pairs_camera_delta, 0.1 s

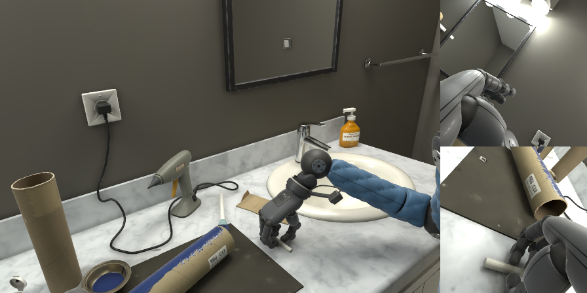R 144 242 760, 6 93 37, -96 15 -23, 1, tips 18 32 107, 25 56 108, 6 44 75, -13 40 67. L -135 65 162, 13 -35 93, 91 40 2, 96, tips 17 13 122, 29 -106 124, 6 -107 125, -18 -107 121. Camera 515, -5 -93 -37

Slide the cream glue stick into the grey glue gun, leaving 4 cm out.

R: position x=+0 y=+0 z=+0 grip=-1 thumb thumb_x=+0 thumb_y=+4 thumb_z=-2 index index_x=+0 index_y=-3 index_z=-1 middle middle_x=+0 middle_y=+0 middle_z=-2 ring ring_x=+0 ring_y=+0 ring_z=-2 | L: position x=+0 y=+0 z=+0
